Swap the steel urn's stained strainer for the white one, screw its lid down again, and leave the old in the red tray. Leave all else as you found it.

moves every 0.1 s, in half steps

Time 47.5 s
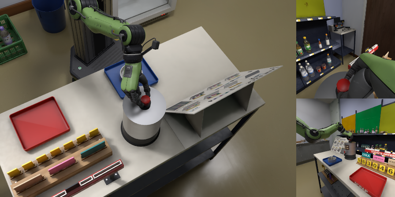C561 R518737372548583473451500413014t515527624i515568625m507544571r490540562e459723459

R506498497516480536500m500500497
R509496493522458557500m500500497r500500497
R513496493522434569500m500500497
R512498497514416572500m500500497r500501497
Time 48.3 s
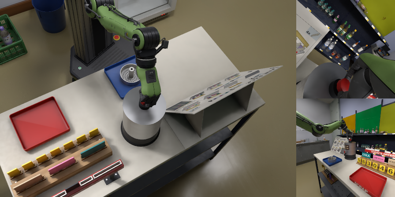C561 R519737372476596487546499411014t516528624i515569625m507544564r490542557e475713454

R502506514453408557500
R500506514448420548500
R499506512449436538500
R499506510463458524500
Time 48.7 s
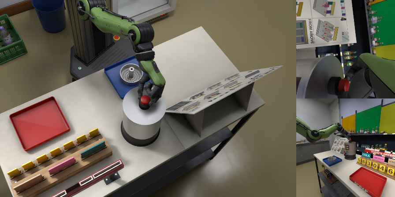C561 R519737373467571439587499452014t516528624i515569625m507545563r490542556e465724462

R499502506480480512500
hold
hold
R500498500504504498500t500511497i502487497r500501500
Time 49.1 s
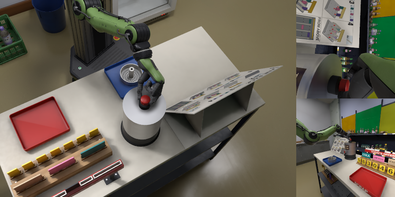C561 R519738373469564430592500460014t516528624i515569625m507545563r490542556e462727464

R500498500511510495500t500504499i501495499
R500496496528530483500t500499500i500501500r500499500
R501494492544552469500t500498500i500502500r500499500
R499494488552572456500t501497500i500503500
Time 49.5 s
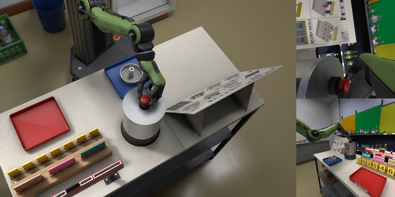C561 R519737373465580451581499441017t515526624i515571626m507545563r490542556e468721460

R497494488548584449500t501496500i500503500
R493494489539592444500i500503500
R491494493527596441500t500497500i500501500
R488496497513596437500m500499505r500499505
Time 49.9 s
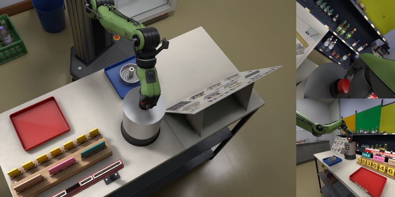C561 R519737372486599496527500404022t516522624i515575626m507545563r490542556e475711453

R488498499503594436500t499498500i500499500m500500506r500498506
R490502503494586435500m500500506r500498506
R489502505486574434500m499500506r500500505
R491504507479554439500m499499505
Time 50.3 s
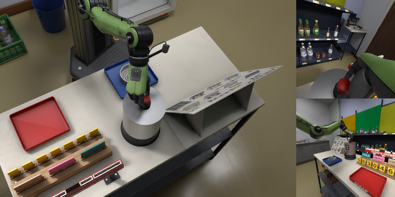C561 R518737372530595488465499406023t515521624i515574626m507544571r490540564e467717456

R493504507478534449500m500500502
R496502504485516470500m500500501r500500501
R500500502495506489500m500500501
hold
